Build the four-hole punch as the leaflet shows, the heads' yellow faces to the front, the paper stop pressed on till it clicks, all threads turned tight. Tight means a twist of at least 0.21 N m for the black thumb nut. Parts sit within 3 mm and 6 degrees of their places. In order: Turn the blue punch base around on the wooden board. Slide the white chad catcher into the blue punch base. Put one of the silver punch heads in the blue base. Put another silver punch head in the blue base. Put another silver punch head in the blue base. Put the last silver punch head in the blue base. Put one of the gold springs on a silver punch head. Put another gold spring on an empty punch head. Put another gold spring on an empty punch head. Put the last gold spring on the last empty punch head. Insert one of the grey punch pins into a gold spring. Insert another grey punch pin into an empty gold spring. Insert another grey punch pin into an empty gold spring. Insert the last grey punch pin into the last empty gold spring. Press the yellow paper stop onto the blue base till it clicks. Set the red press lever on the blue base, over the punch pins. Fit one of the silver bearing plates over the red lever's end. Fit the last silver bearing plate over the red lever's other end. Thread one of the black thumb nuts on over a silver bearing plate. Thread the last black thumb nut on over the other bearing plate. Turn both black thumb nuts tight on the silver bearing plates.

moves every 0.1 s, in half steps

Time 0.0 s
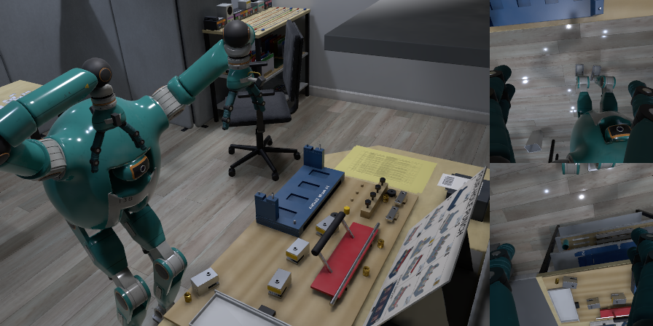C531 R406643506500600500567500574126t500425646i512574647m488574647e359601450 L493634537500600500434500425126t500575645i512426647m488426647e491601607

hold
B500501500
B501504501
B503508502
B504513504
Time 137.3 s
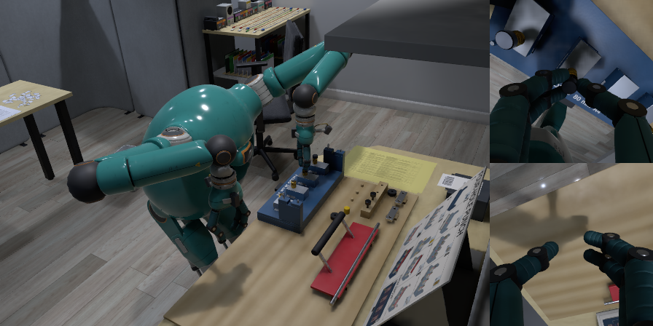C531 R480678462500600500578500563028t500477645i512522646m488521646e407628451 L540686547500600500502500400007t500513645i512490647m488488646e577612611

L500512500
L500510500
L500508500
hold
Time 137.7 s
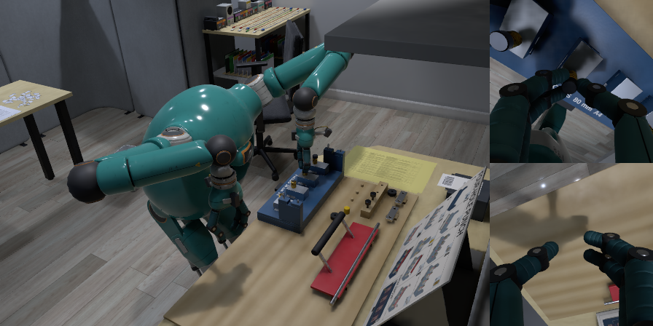C531 R480678462500600500578500563028t500477645i512522646m488521646e407628451 L540688547500600500502500400007t500513645i512490646m488488646e577613610

Li500507497m500508497
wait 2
Lt500495498i500504499m500504499
L500504500t500501500i500501500m500501500
Lt500502500i500499500m500498500
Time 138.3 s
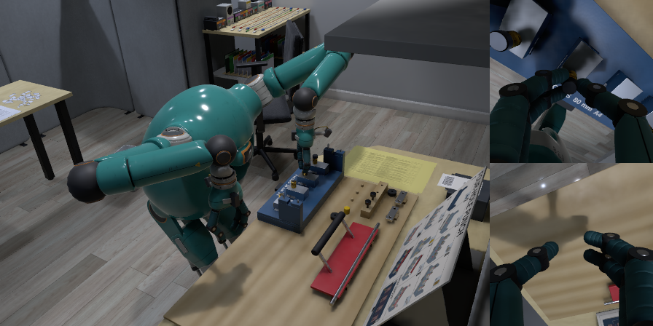C531 R480678462500600500578500563028t500477645i512522646m488521646e407628451 L540688547500600500502500400008t500514645i512489647m488488646e577613610

Lt500503500i500497500m500497500
Lt500503500i500496500m500496500
L500496500t500507500i500489500m500491500
L500474500t500507500m500493500
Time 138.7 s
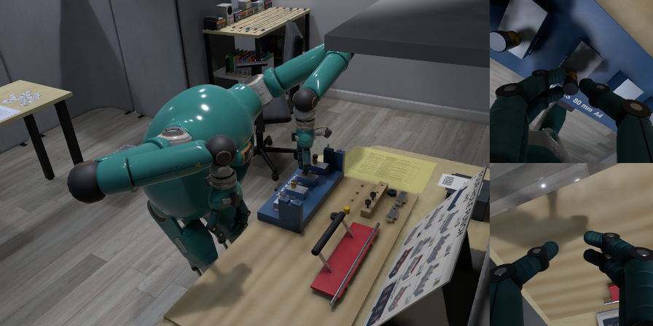C531 R480678462500600500578500563028t500477645i512522646m488521646e407628451 L540689547500600500502500400017t500518645i512485647m488484646e577613610

L506452498t500505500i500493500e489476515
L521452482500494500500
L538466467500490500500m500499500
L557490450500484500500
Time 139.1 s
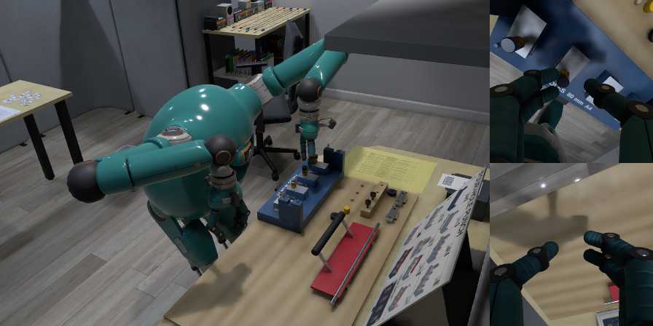C531 R480678463500600500578500563028t500477645i512522646m488521646e407628451 L544680544500600500506500400027t500523645i512478647m488479646e576610611

L572510437500480500500
L579524432500478500500e505520460
L579528432498478500500
L577528434498478498500
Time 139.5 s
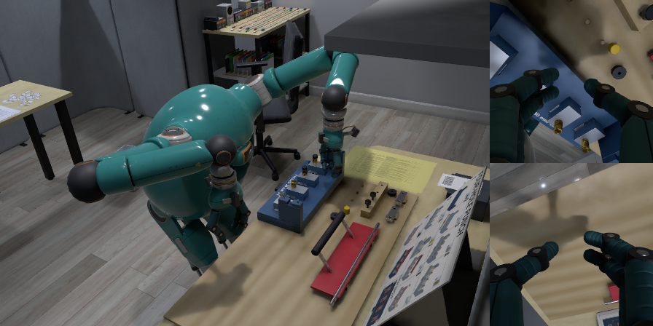C531 R480678462500600500578500563028t500477645i512522646m488521646e407628451 L560683530499600500522500402028t500523645i512478647m488478646e577614603

L577528434500478498500
L577528432500478498500
L573526435498480498500
L562522445498482498500
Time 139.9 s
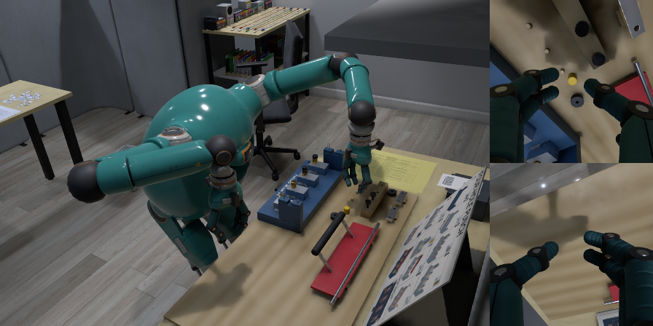C531 R480678462500600500578500563028t500477645i512522646m488521646e407628451 L576689516499600500537500407028t500523645i512478647m488478646e576622590

L547516460498486498500
L526508478
hold
L500500500500500500500
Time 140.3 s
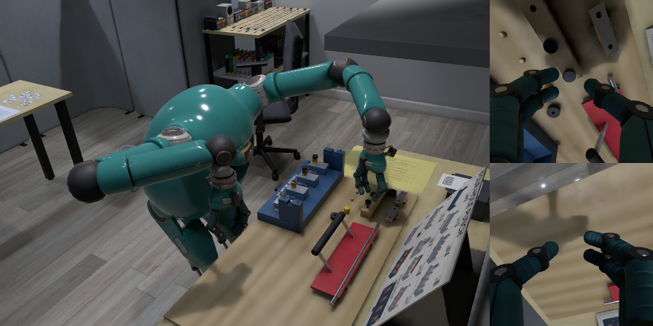C531 R480678462500600500578500563028t500477645i512522646m488521646e407628451 L583692511500600500543500410028t500523645i512478647m488478646e576625585

hold
hold
L498516498
L498530498e500506496
L498536500
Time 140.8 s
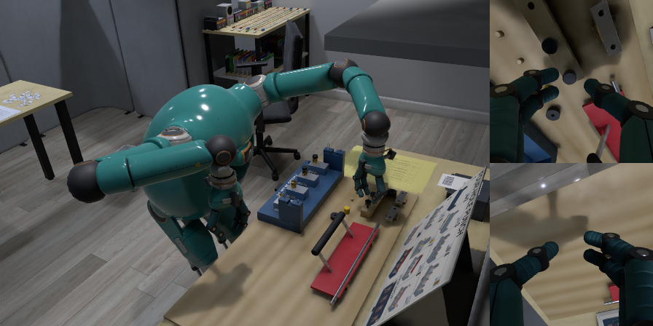C531 R480678462500600500578500563028t500477645i512522646m488521646e407628451 L582695511500600500543500410028t500523645i512478647m488478646e576626585

L500528500
L500518500
hold
hold
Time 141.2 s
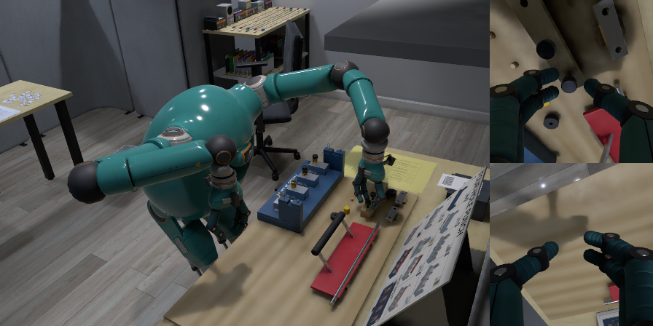C531 R480678462500600500578500563028t500477645i512522646m488521646e407628451 L582699511500600500543500410028t500523645i512478647m488478646e576627584

hold
Lt500495500i500505500m500505500
hold
Lt500495500i500505500
Lt500495500i500506500m500505500
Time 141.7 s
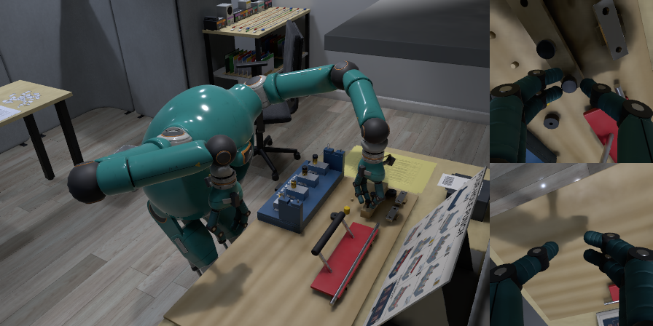C531 R480678462500600500578500563028t500477645i512522646m488521646e407628451 L582699511500600500543500410018t500518645i512483647m488483646e576627584

Lt500495500i500505500m500505500
Lt500495500i500505500m500505500
Lt500495500i500506500m500505500
Lt500500499i500506500m500505500
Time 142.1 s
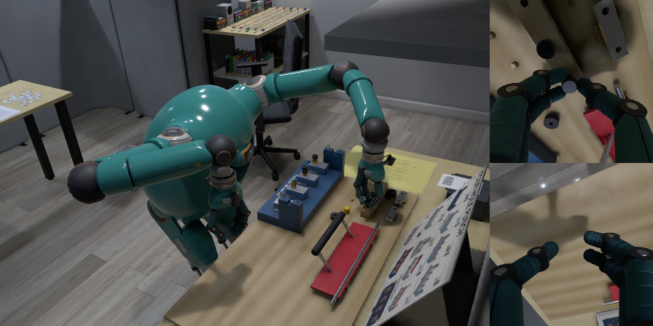C531 R480678462500600500578500563028t500477645i512522646m488521646e407628451 L582699511500600500543500410010t500514646i512488647m488487647e576627584

Lt500496499i500503499m500503499
Lt500492496i500505497m500505497
Lt500487495i500506496m500506497
Li500507496
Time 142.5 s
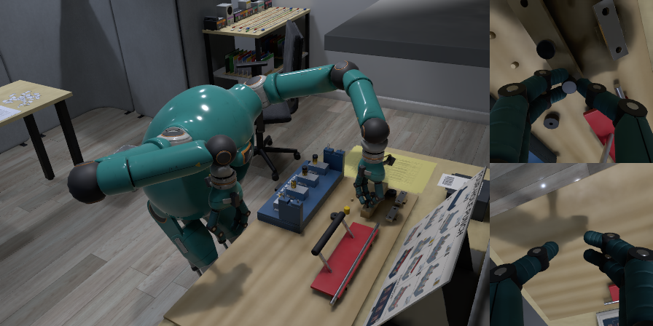C531 R480678462500600500578500563028t500477645i512522646m488521646e407628451 L582699511500600500543500410008t500513645i512488646m488488646e576627584

L500484500i500508497m500508497
L500454500
L488430503
L469418512
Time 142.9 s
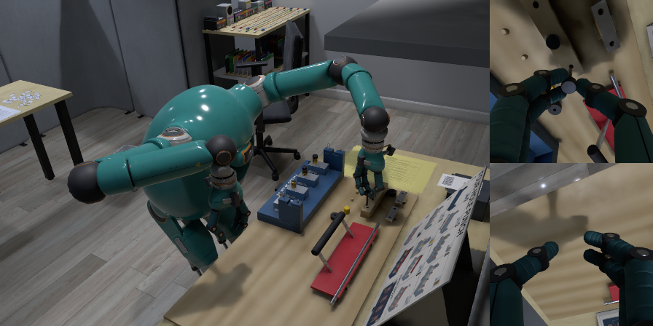C531 R480678462500600500578500563028t500477645i512522646m488521646e407628451 L581689511500600500543500410007t500513645i512488647m488488646e575624585

L445426522
L424446530
L410466533
L404478535e490462523
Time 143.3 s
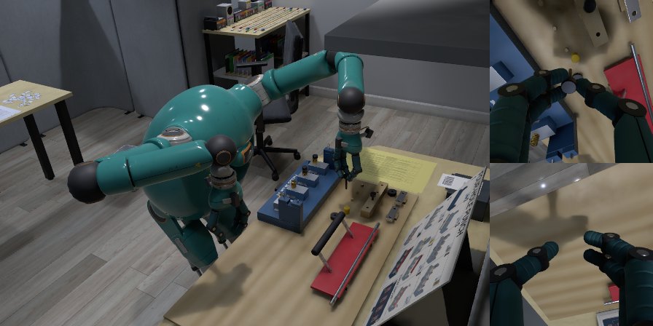C531 R480678462500600500578500563028t500477645i512522646m488521646e407628451 L564678517500600499543499410007t500513645i512488647m488488646e573615591

L402488537e487464517
L402494537
L402500537
L402498537
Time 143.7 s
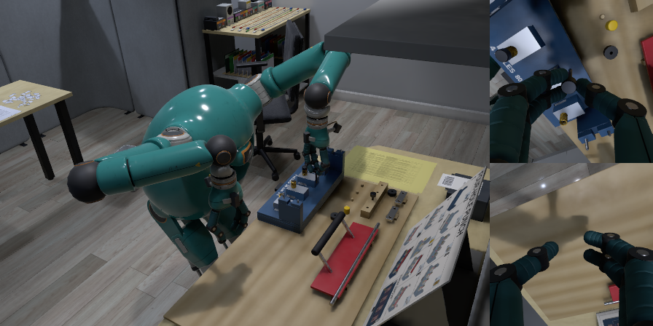C531 R480678462500600500578500563028t500477645i512522646m488521646e407628451 L543677525500600499543499410007t500513645i512488647m488488646e571608594

L412498534
L426500527502500500500
L451500520e485482493
L478500508
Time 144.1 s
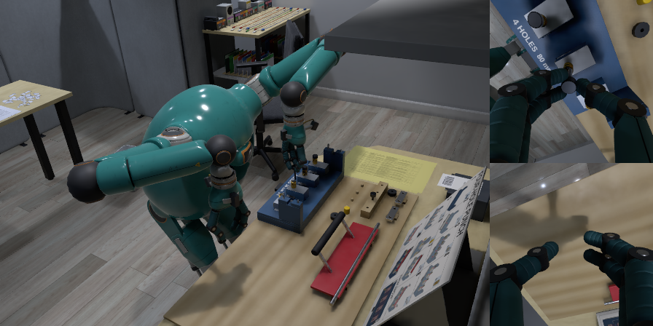C531 R480678462500600500578500563028t500477645i512522646m488521646e407628451 L529676530501600500542499409007t500513645i512488647m488488646e567603593

hold
hold
L502500500500500502500
L500502500
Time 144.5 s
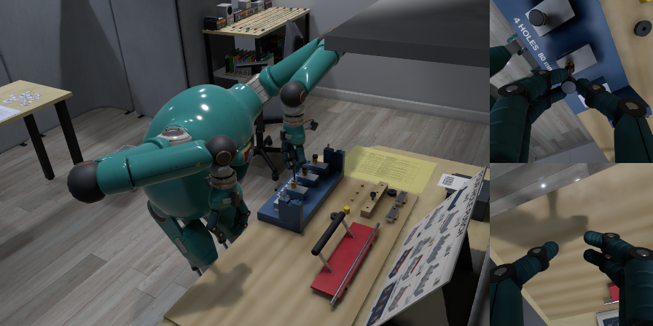C531 R480678462500600500578500563028t500477645i512522646m488521646e407628451 L529676530500600500543500410007t500513645i512488647m488488646e567603593

L498506500
L496508498
L498510498
L500512500
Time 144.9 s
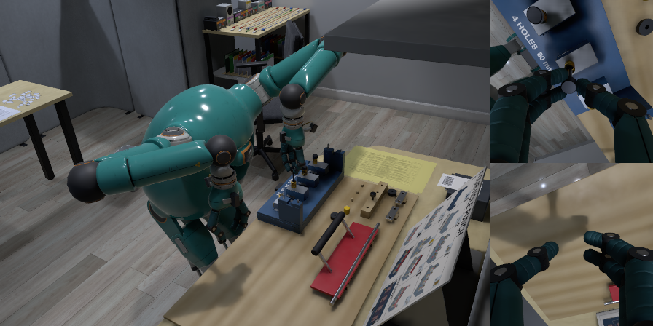C531 R480678462500600500578500563028t500477645i512522646m488521646e407628451 L529678530500600500543500410007t500513645i512488647m488488646e568604592

L500512500
L500510500
L500510500
L500512500
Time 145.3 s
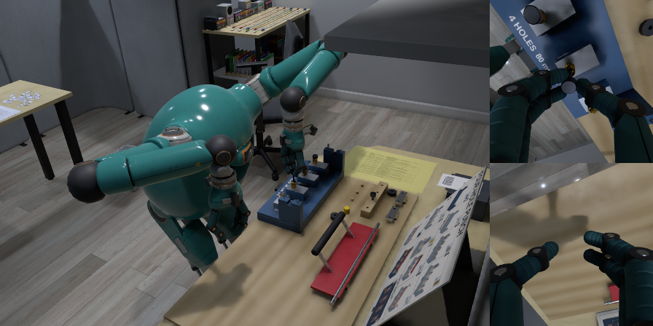C531 R480678462500600500578500563028t500477645i512522646m488521646e407628451 L529681530500600500543500410007t500513645i512488647m488488646e568605592

L500512500
L500510500
L500510500
L500512500
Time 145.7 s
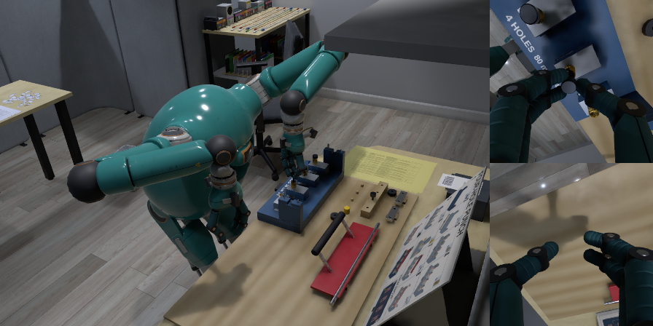C531 R480678462500600500578500563028t500477645i512522646m488521646e407628451 L529683530500600500543500409007t500513645i512488647m488488646e568606591

L500512500
L500510500
L500510500
L500512500
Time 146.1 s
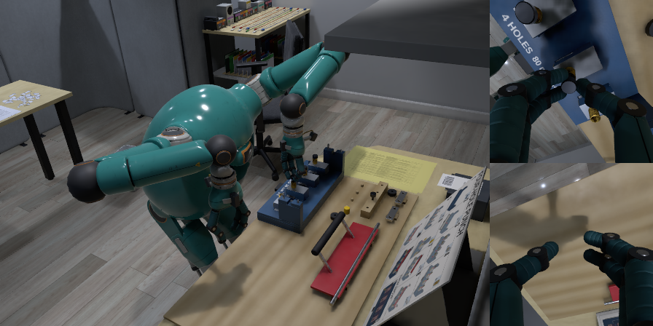C531 R480678462500600500578500563028t500477645i512522646m488521646e407628451 L529686530500600500543500410007t500513645i512488647m488488646e569607590

L500512500
L500510500
L500510500
L500508500
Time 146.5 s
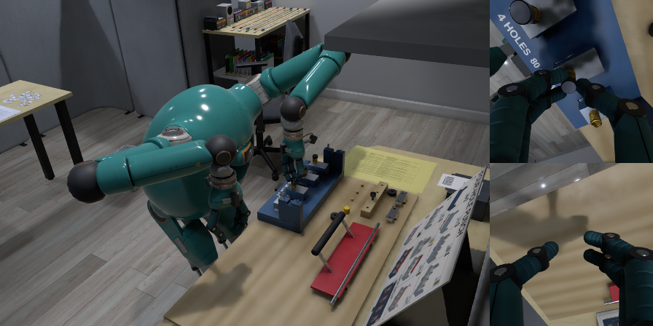C531 R480678462500600500578500563028t500477645i512522646m488521646e407628451 L529688530500600500543500410007t500513645i512488647m488488646e569608590

hold
L498502500
hold
hold
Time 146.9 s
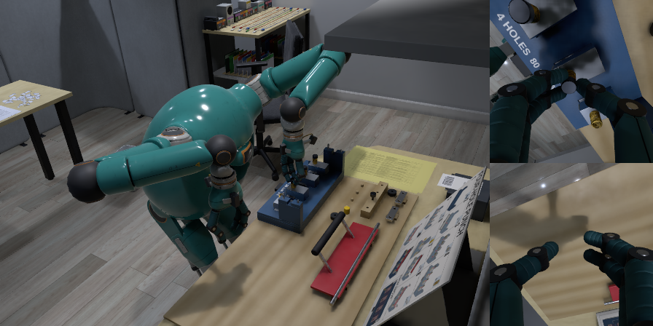C531 R480678462500600500578500563028t500477645i512522646m488521646e407628451 L529688530500600500543500410007t500513645i512488647m488488646e569608589

hold
L500502500t500494498i500505498m500505498
Lt500499500i500501500m500501500
L500504500t500501500i500499500m500499500
Lt500502500i500497500m500497500
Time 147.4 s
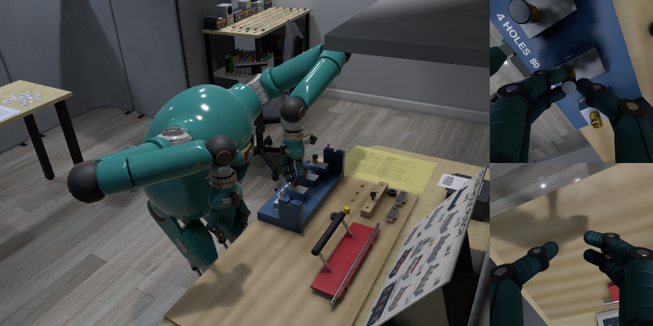C531 R480678462500600500578500563028t500477645i512522646m488521646e407628451 L529688530500600500543500410010t500514646i512487647m488487647e569608589

Lt500503500i500496500m500496500
L500496500t500506500i500492500m500493500
L502472500t500508500i500491500m500493500
L508450499i500494500e491476519
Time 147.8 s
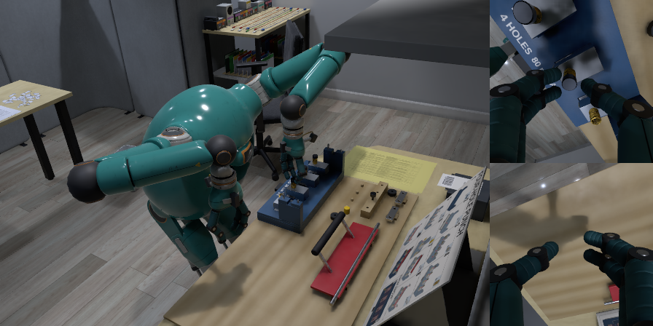C531 R480678462500600500578500563028t500477645i512522646m488521646e407628451 L529685530500600500542500409023t500521646i512480647m488480646e569608590

L530450494500496500500
L557466490500494500500
L585492486500492500500m500499500
L603514482500490500500
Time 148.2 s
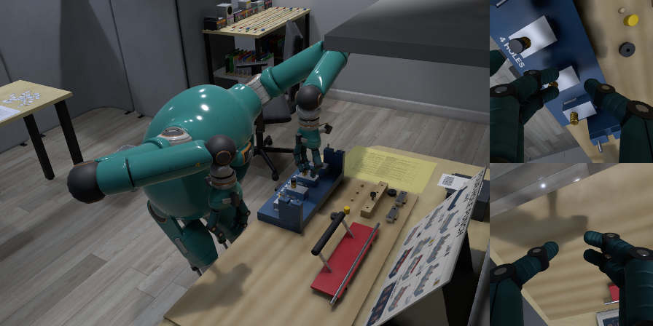C531 R480678462500600500578500563028t500477645i512522646m488521646e407628451 L543680528500600500547500412028t500523645i512478647m488478646e571607595

L607524480500488500500
L607526480500490498500e519528509
L607528482500490498500e516528503
L607528480500490500500e516532501
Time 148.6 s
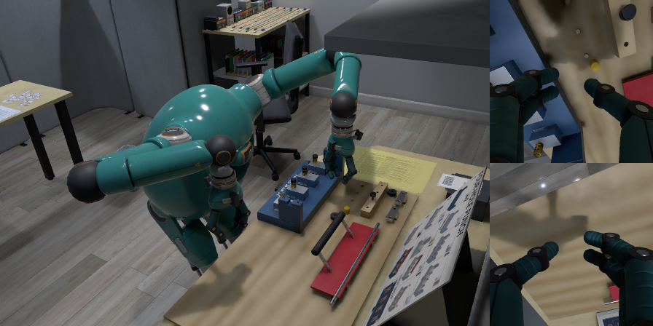C531 R480678462500600500578500563028t500477645i512522646m488521646e407628451 L566686524500600500554501416028t500523645i512478647m488478647e575614597

L605528480500490500500e512530493
L603528480498490498500e511534487
L587522484498490498500e507526485
L565516489500492498500e505524488
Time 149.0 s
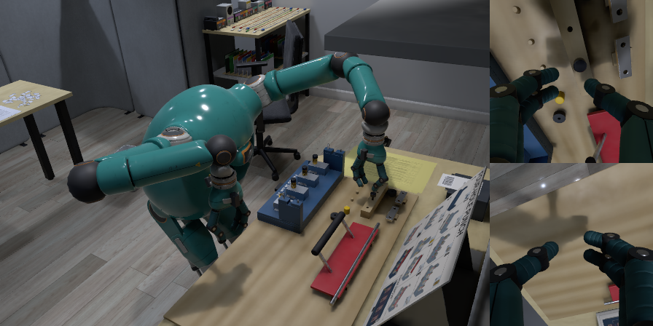C531 R480678462500600500578500563028t500477645i512522646m488521646e407628451 L586691521499600500560500420028t500523645i512478647m488478647e578621595

L536508493e501512492
hold
hold
hold
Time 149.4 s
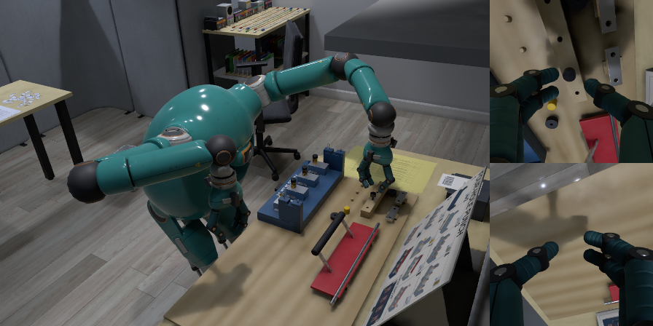C531 R480678462500600500578500563028t500477645i512522646m488521646e407628451 L589692520500600500561500420028t500523645i512478647m488478647e578623593

L500516500
L500532500
L498538500
L498530500
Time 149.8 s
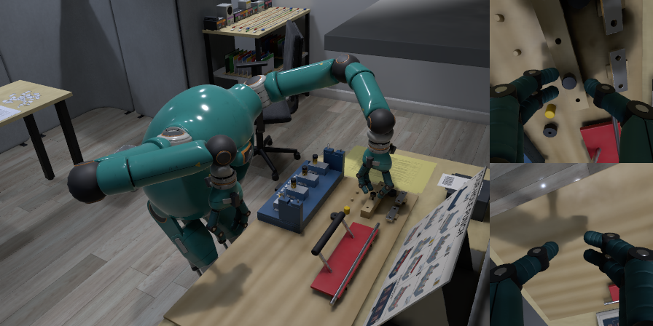C531 R480678462500600500578500563028t500477645i512522646m488521646e407628451 L589698520500600500561500420028t500523645i512478647m488478647e579625593

L500516500
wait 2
L500500500
Lt500496500i500505500m500504500
Lt500495500m500505500
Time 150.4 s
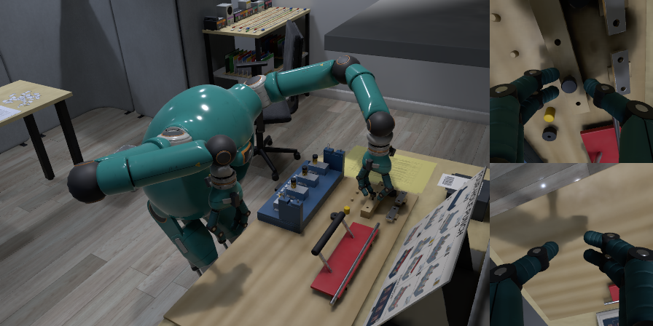C531 R480678462500600500578500563028t500477645i512522646m488521646e407628451 L589699520500600500561500420025t500522645i512480647m488479647e579626593

Lt500495500i500505500
Lt500495500i500506500m500505500
Lt500495500i500505500m500505500
Lt500495500i500506500m500505500
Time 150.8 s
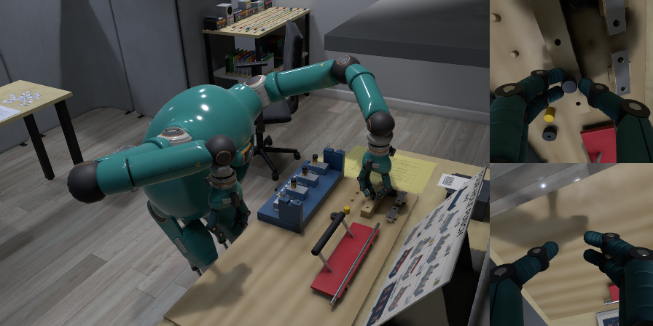C531 R480678462500600500578500563028t500477645i512522646m488521646e407628451 L589699520500600500561500420013t500516645i512486647m488485647e579626593

Lt500495500i500506500m500505500
Lt500499500i500506500m500505500
Lt500497499i500502499m500502499
Lt500493497i500505497m500504498
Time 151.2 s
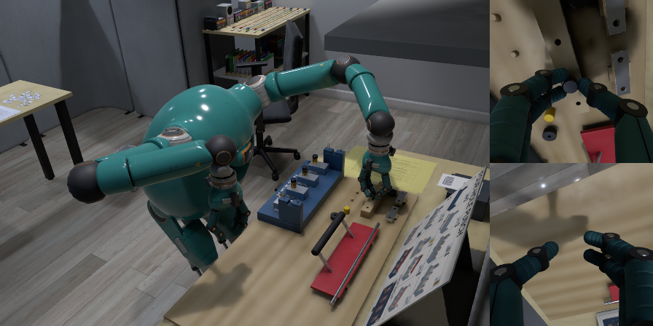C531 R480678462500600500578500563028t500477645i512522646m488521646e407628451 L589699520500600500561500420010t500515646i512489647m488488647e579626593

Lt500488495i500507496m500506497
Lt500488495i500508496m500507497
L500496500i500508497m500508497
L500472500i500508497
